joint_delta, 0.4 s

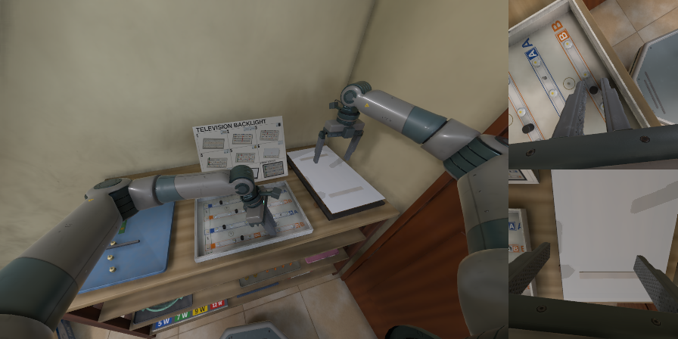R joints 85 52 -75 85 -94 100 -148, 660 -415 174, 0 0 -100, 0 -100 0, 128. L joints 71 14 -87 109 77 -71 -13, 458 -126 31, -11 -39 -91, -96 27 0, 22. Torso joints 677. Base. Camera 139 -14 610, 75 -10 -66, -14 -99 0

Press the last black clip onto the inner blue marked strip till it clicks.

R500499500500500500500500 L532521525521541474502500 B500500500
